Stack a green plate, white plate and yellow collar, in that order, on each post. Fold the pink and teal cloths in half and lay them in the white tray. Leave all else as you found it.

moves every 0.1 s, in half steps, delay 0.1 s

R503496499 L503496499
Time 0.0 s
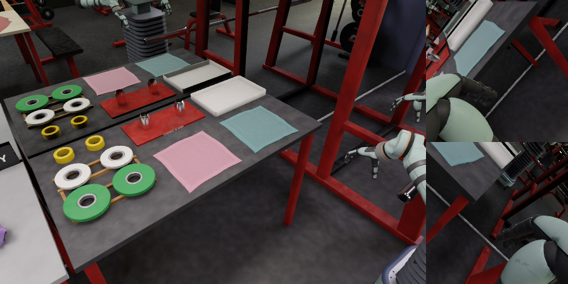C539 R687665492500600500444500583081t513490603i518589604m503590605e761594509 L626679433500600500556500417080t513510603i518411604m503411605e645643339

Lm500501500
Li498500500m500516499
Li496500500m500537488
Li496500500m501547468
Li497500500m502535463
Lm501515473
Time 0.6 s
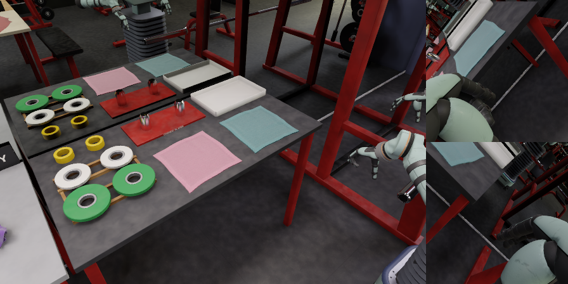C539 R687664492500600500444500583081t513490603i518589604m503590605e761594509 L626679432500600500556500417064t513510603i514411604m504456584e645643339

hold
Lm500501495
Lm500500496
Rm500499500
Ri498500500m500484499
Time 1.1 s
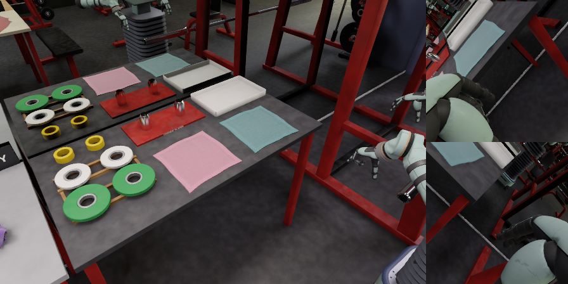C539 R687664492500600500444500583081t513490603i518589604m503590605e761594509 L626679432500600500556500417061t513511603i513411604m505463563e645643339

Ri496500500m500463488
Ri496500500m501453468
Ri497500500m502465463
Rm501485473
hold
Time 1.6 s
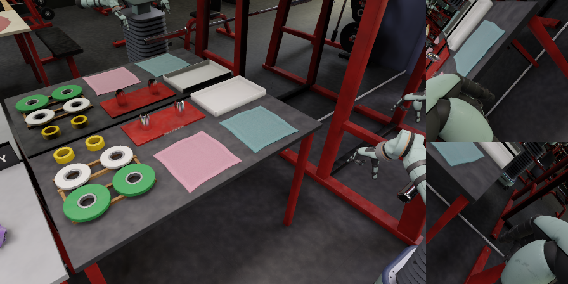C539 R687664492500600500444500583061t513490603i513589604m505538572e761594509 L626679432500600500556500417061t513511603i513411604m505463562e645643339

Rm500499494
hold
B500503500
B500511501
R501498498 B501523502
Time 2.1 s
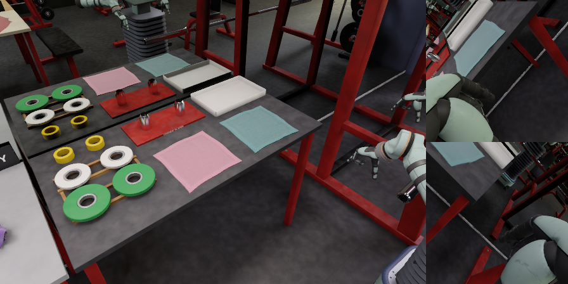C539 R687664492500600500444500583060t513489603i513589604m505536563e761594509 L626679432500600500556500417061t513511603i513411604m505463562e644643339

B501534503
B501543504
B502551505
B502557505
B501561506
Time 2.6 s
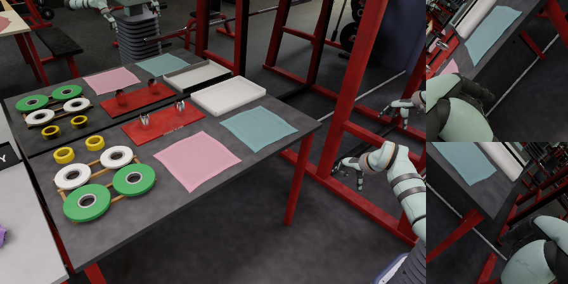C539 R666664478500600500443500582060t513489603i513589604m505536563e742594498 L606679418500600500557500418061t513511603i513411604m505463562e628643327

B501564506
B502564506
B502563506
B502560506
B502554505
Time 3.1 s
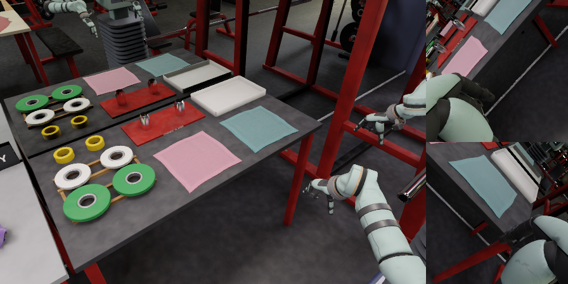C539 R634665457500600500441500581060t513489603i513589604m505536563e711594478 L575680395500600500559500419061t513511603i513411604m505463562e601643305

B501546504
B501537503
B501528503
B500517502
B500506501
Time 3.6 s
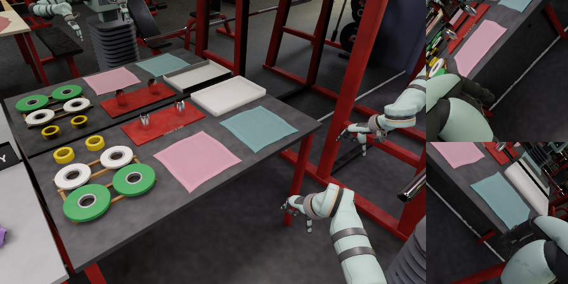C539 R616665443500600500440500580060t513489603i513589604m505536563e690594465 L557680380500600500560500420061t513511603i513411604m505463562e582642289

B503503500
B507506500
B511510501
B515514502
B520519503
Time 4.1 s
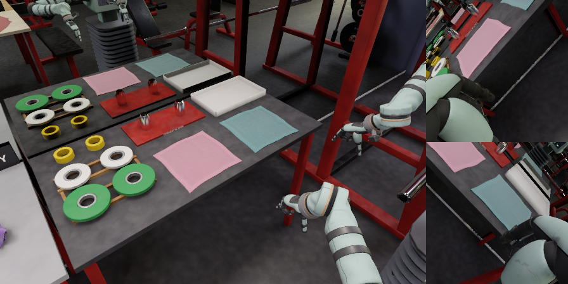C539 R611664444500600500439500580060t513489603i513589604m505536563e684594464 L553679381500600500560500420061t513511603i513411604m505463562e577643289

B524524503
B528527504
B531530504
B534533504
B538537505
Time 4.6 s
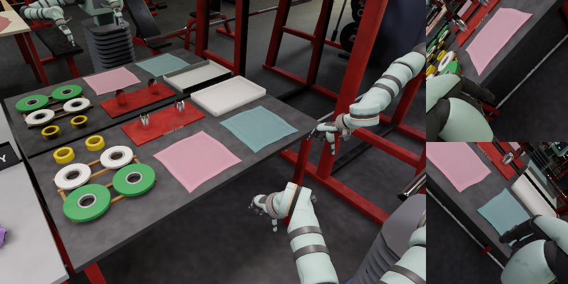C539 R589665446500600500438500579060t513489603i513589604m505536563e664594467 L531679382500600500562500421061t513511603i513411604m505463562e559643290

B541540506
B543542506
B545544506
B547546506
B549547506
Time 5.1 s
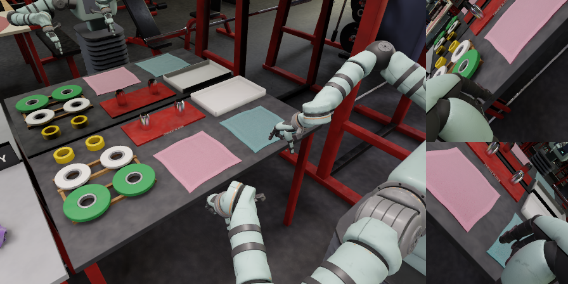C539 R553665448500600500437500577060t513489603i513589604m505536563e629594471 L498680383500600500563500423061t513511603i513411604m505463562e528643292

B550548506
B551550507
B551550507
B551550507
B551550507
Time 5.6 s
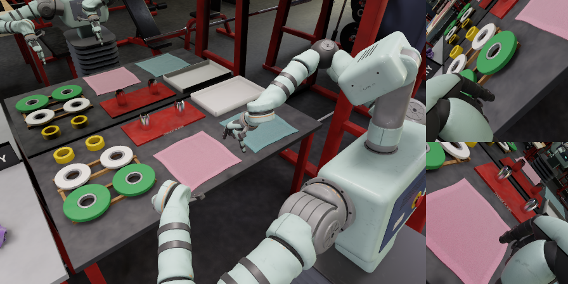C539 R512665450500600500435500576060t513489603i513589604m505536563e588594475 L458680383500600500565500424061t513511603i513411604m505463562e492643293

B550549506
B549547506
B547546506
B545545506
B544543506
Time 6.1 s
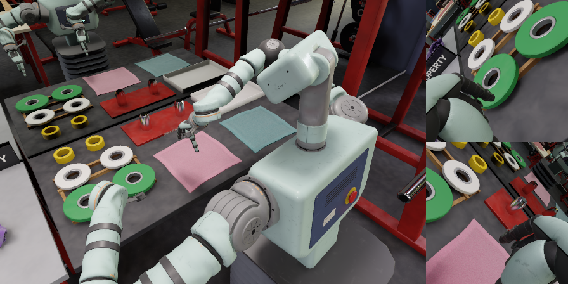C539 R472665451500600500433500574060t513489603i513589604m505536563e547594478 L420680383500600500567500426061t513511603i513411604m505463562e455643293

B541540506
B538537505
B535534505
B532531504
B529527503
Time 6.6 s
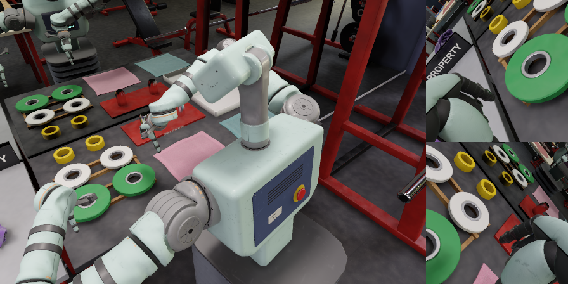C539 R440665451500600500431500573060t513489603i513589604m505536563e514594479 L389680382500600500569500427061t513511603i513411604m505463562e425643293

B525524503
B520520503
B516516502
B512512502
B508508501
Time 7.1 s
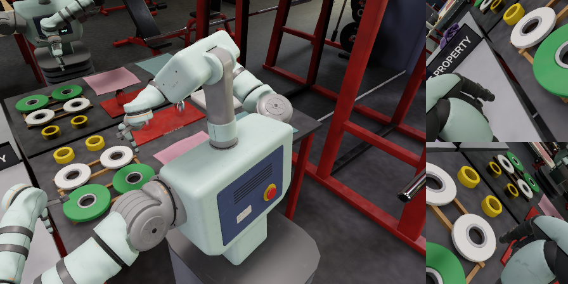C539 R423665450500600500430500572060t513489603i513589604m505536563e494594479 L373680381500600500569500428061t513511603i513411604m505463562e408643292

hold
hold
hold
hold
hold
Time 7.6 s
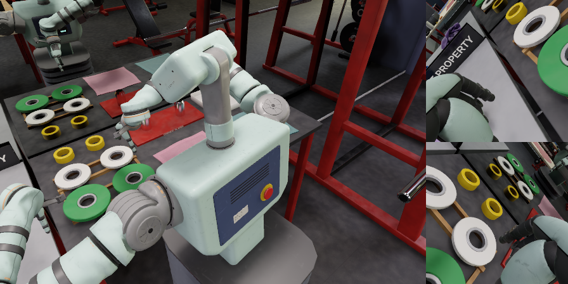C539 R422664450500600500430500572060t513489603i513589604m505536563e491594480 L372679381500600500569500428061t513511603i513411604m505463562e406643292

hold
hold
hold
hold
hold
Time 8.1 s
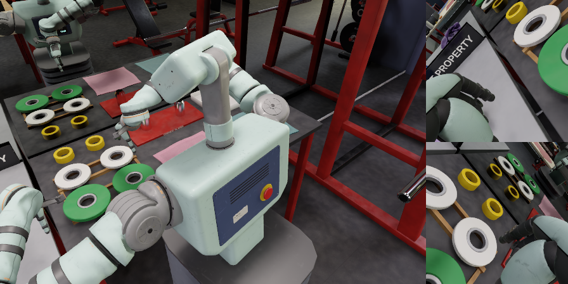C539 R421665450500600500430500572060t513489603i513589604m505536563e491594479 L371680381500600500570500428061t513511603i513411604m505463562e406643292

L506498507501502498500
L511498517501506496500
L516498530502512494500
L525496542502516490500e473486526
L532496551502520488500e468478533
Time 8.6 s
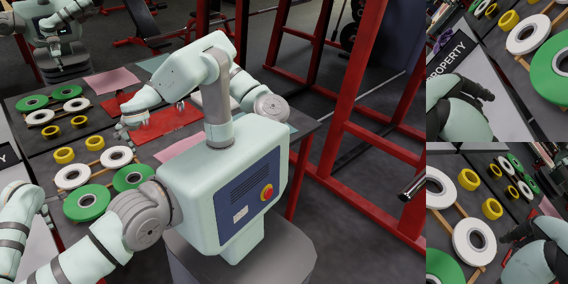C539 R421665450500600500430500572060t513489603i513589604m505536563e491594479 L374680386504600501565498424061t513511603i513411604m505463562e403643295

L535494554502522488500e466478538
L535490554501522486500e464468538
L534486552502522484500e465458540
L529480546502520484500e470452540
L524476537501516486500e475446537
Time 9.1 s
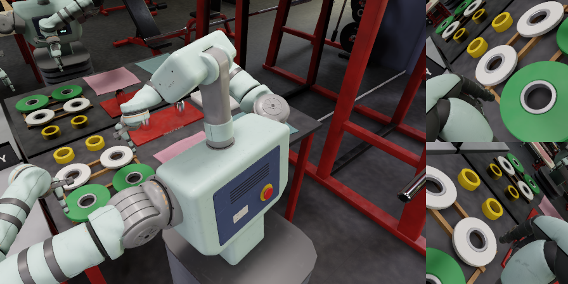C539 R421664450500600500430500572060t513489603i513589604m505536563e491594479 L383678400518598499547491412061t513511603i513411604m505463562e394634305

L514470529501510486500e481440533
L505464521503504486500e489438524
Re500502500 L495458513505498487500e496438516
L484454507506494490500e503440508
L480452503510490491500e509448499
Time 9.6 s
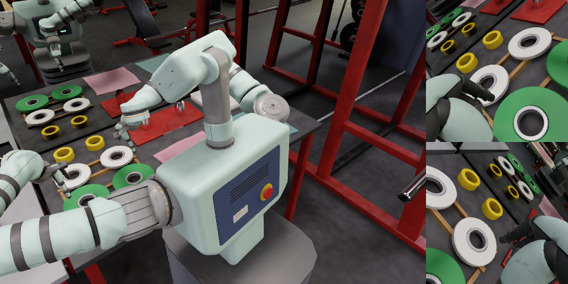C539 R421664450500600500430500572060t513489603i513589604m505536563e491594479 L384669407530595501541487410061t513511603i513411604m505463562e390617312

L475450499513484490500e513454494
L472450495513482490500e515462489
L471450493514482491500e516470487
L473454492516482493500e516476487
L476460491515484495500e516480487
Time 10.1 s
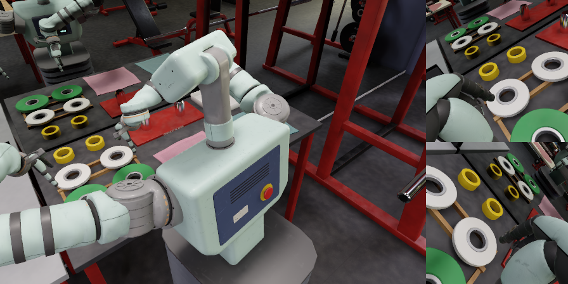C539 R421665450500600500430500572060t513489603i513589604m505536563e491594479 L376656406538591518554494416061t513511603i513411604m505463562e394604310

L480466490513486494500e513486490
L485474494510490495500
L491482496508494497500
L497490497504496500500
L503494499502498501500
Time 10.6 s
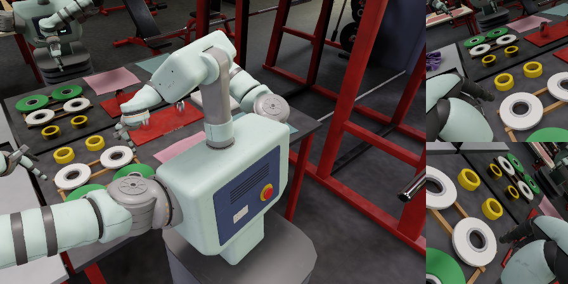C539 R421664450500600500430500572060t513489603i513589604m505536563e491594479 L371650405539587531562500422061t513511603i513411604m505463562e398601306

hold
hold
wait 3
L506494500
L506492500
hold
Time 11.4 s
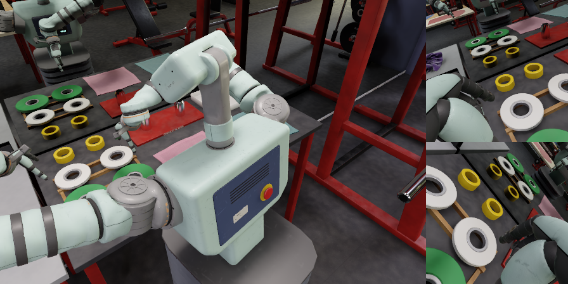C539 R421665450500600500430500572060t513489603i513589604m505536563e491594479 L371649405539587531563500422061t513511603i513411604m505463562e398601306

hold
hold
R498494495497502503500
R492488486493502508500
R485478477489504513500
R477472470485506518500
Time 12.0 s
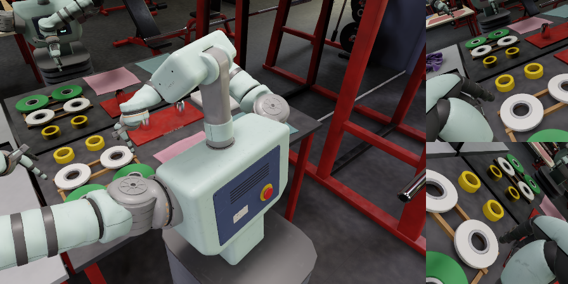C539 R420664449498600497431500572060t513489603i513589604m505536563e491594479 L371649405539587531563500422061t513511603i513411604m505463562e398601306

R473470464482508523500
R472468461480508524500
R470466461480508524500
R470466461480508524500
R472468461481506522500
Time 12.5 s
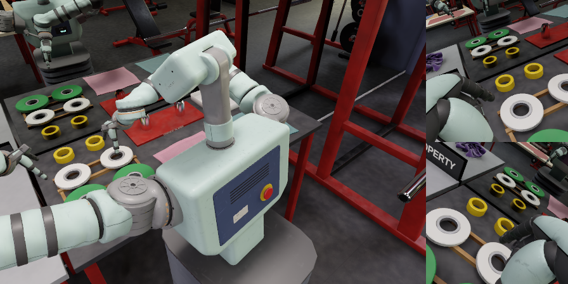C539 R411656439477596482437499577060t513489603i513589604m505536563e489597479 L371649405539587531563500422061t513511603i513411604m505463562e398601306

R477472465483506521500
R484478475487504516500
R489486483492502510500
R497492492496502505500
hold
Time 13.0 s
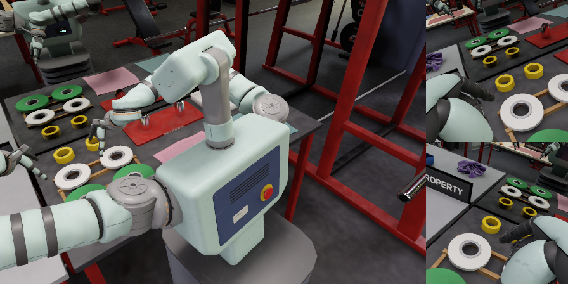C539 R404649430461587471440500580060t513489603i513589604m505536563e486599477 L371649405539587531563500422061t513511603i513411604m505463562e398601306

hold
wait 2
R504496501
R506494500
hold
hold
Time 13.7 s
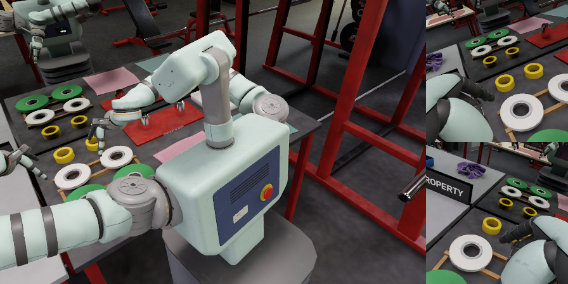C539 R404649430460587470441500581060t513489603i513589604m505536563e487599477 L371649405539587531563500422061t513511603i513411604m505463562e398601306

hold
R502500501 L503500499
R502510501e497510501 L502510501498500499500e494514504
R502524501e495516502 L502524501e493530506
R501536503e492526503 L501536503e494544504
R501542503e489534506 L501542503e495550502
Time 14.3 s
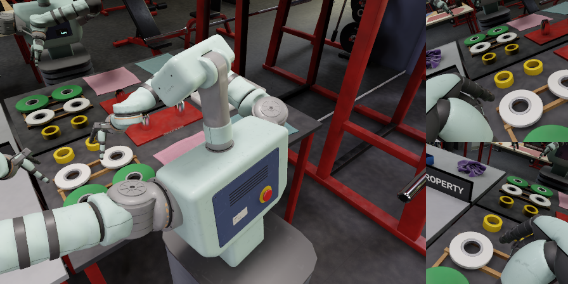C539 R404653430460587470441500581060t513489603i513589604m505536563e486601477 L371654405539587530563499422061t513511603i513411604m505463562e397604306

R502550501498500499500e487538506 L502552501e495550502
R502548501e487538506 L504548501500500500500e494546504
R504540500e487538506 L503538499e496542505
R504536500e487536506 L504536500e496540505
R503534499e487536506 L504534500e498536506
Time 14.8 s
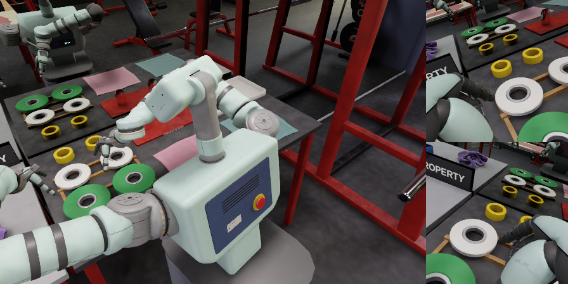C539 R404667430460587469441501581060t513489603i513589604m505536563e483611479 L371668405539587530563499422061t513511603i513411604m505463562e397617306

R503532499e487534506 L503532499e498534506
R504530500e489532506 L503530499e500532506
R504532501e488536508 L502532501e499534508
R502534501e486538508 L504534501e499536508
R503536499e486538508 L504534500e502534507
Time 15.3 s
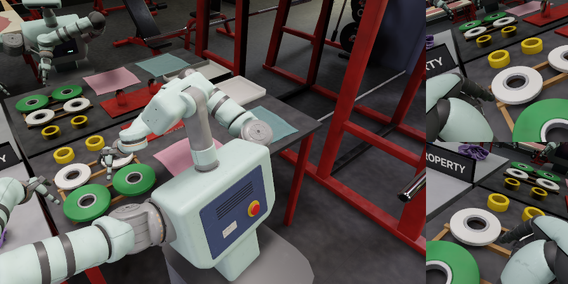C539 R404678430461587470441501581060t513489603i513589604m505536563e480620481 L371678405539587530563499422061t513511603i513411604m505463562e397626307

R503532499e486536508 L503532499e503532508
R504532500e486536508 L504532500e503532510
R505532498e487534506 L504530500e505532508
R505526498502500501500e488532504 L505524498e508534507
R505516498e492528505 L505516498e510534506
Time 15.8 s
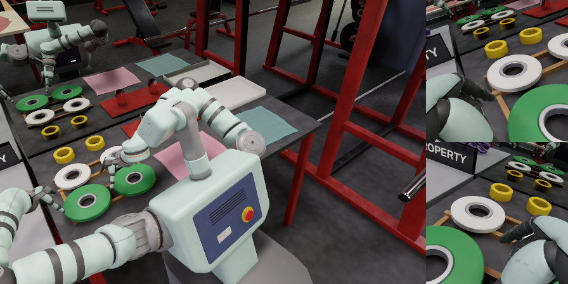C539 R404688430460587470441501581060t513489603i513589604m505536563e476629483 L371688405539587530563499422061t513511603i513411604m505463562e400634308

Re497512501 L505504498502500501500
R505494498 L505496498
hold
hold
R499504502500500500500
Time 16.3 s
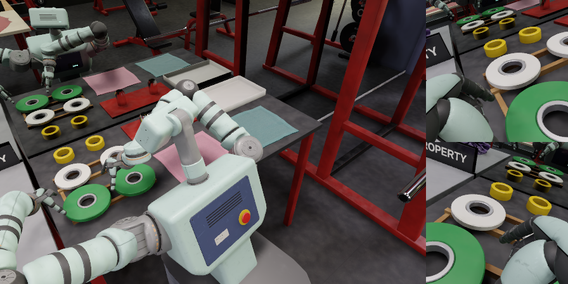C539 R405689429460587470441500581060t513489603i513589604m505536563e476631483 L372689405539587531563500422061t513511603i513411604m505463562e403638308

hold
R501504503t500503501i500497501 L502504501t500497501i500503501
R500514500t500515503i500485503m500500498 L502510501t500485504i500515504m500500498
R497528501t500504501i500497501m500500499 L502524501t500496501i500503501m501500500
R497542503t500498499i500503499 L499540502t500501499i500498499m500500501
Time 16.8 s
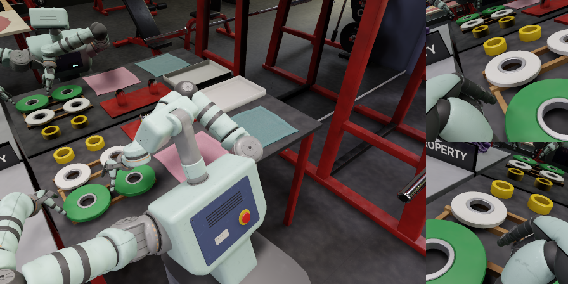C539 R404692430460587470441500581049t513497605i513580606m505536562e475633483 L371692405539587531563500422049t513503605i513419606m505463561e402639309

R497548501t500494499m500500501 L501546503
R497544497 L505544504t500504499
R496532494 L507530503
R494516493 L511516504
R496506494 L513506505
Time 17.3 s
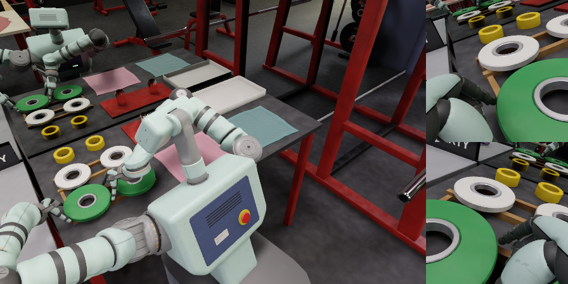C539 R402703429460587470441500581056t513492604i513587604m505536563e471639482 L372703406539587531563500422055t513508604i513417606m505463563e398640310

R498502495 L509500505i500496499
R499498497 L507498505
L507498503500502500500i501496499
hold
hold
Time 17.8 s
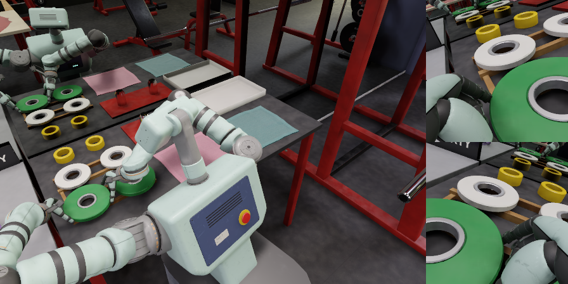C539 R401704429460587470441500580057t512492604i513587604m505536563e469640481 L373703407539587531562500422058t512509604i512413604m505463563e398640311

hold
R501498498t501502501i500492501 L504496501t501493502i501505502m500500499
R497498497 L507496503t501487503i500511503m500500497
R496498494t501506502i500495502 L510496506t502482503i501515503
R495498492t503513503i501492502m500500498 L512498507m500500497
R493498491t504514503i502489502m501500497 L514498508t506484503m500500497
R493496491t506509502i503491502 L513496510
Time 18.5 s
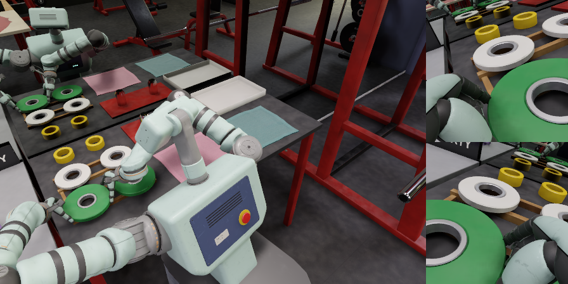C539 R400703428460587471441500581056t508492604i510585605m505536562e469640480 L374703407539587531563500422055t508506604i509414604m505463560e398640311

R494488493501498503500m500500497 L513488510t506485503i504514504m501500497
R496476499t507509503 L515476512
R501458513 L517460528
R509448533499498502500 L524450548502504501500t508493502i504508503m500500498
R517456560499500502500 L532458577500506500500
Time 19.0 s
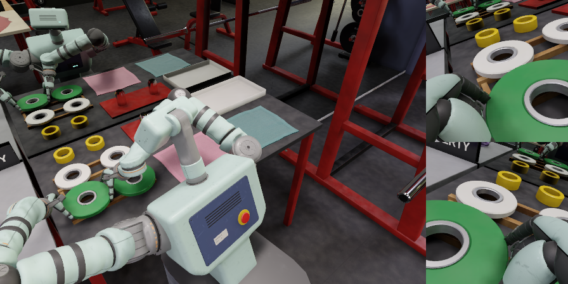C539 R400699430460587471442500581056t505493603i509586604m505536558e471638481 L374699410538587531563499422054t505505604i509412604m506463556e398640312

R521468583 L536470600501506498500t508493502m500500501
R521474596499500502500 L535476610503506499500
R523474597 L536476613e403616602
R525474596501500503500 L538474611503506499500
R527474596501500503500 L542472613
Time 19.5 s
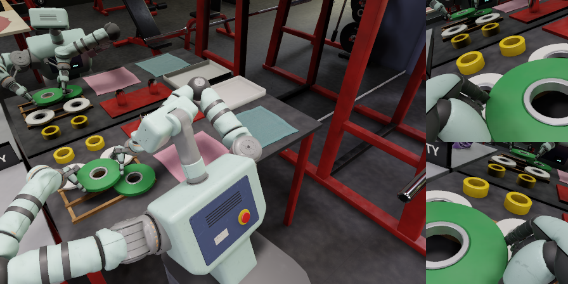C539 R406692454459587472444501583055t505494604i509586604m505536558e489635498 L380692435539587529561499421055t505505604i509412603m506463556e377660329

R527476596 L542474613502506501500
R524474597501500503500 L540476612502506501500
R524474597 L541476610503506499500
R525474596502500501500 L541474610503506499500
R525474596502500501500 L541474610502506501500i504508503m500500501
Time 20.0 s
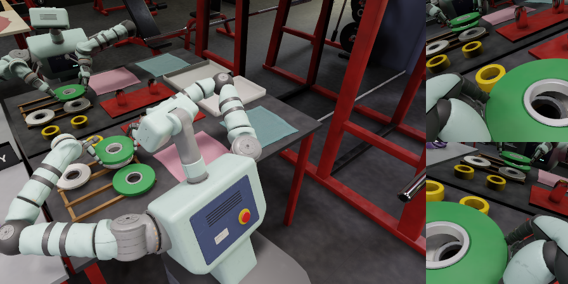C539 R414687482458587473446500584055t505494604i509587604m505536558e511638509 L388687464540587528559499419055t504505604i508412603m506463556e368670363

R525476596501500503500 L541476610504508501500
R525476596501500503500 L541478610
R523478595501500503500 L542480608503506499500
R523482595501500503500 L542482608503506499500
R523486595502500501500 L542486608503506499500
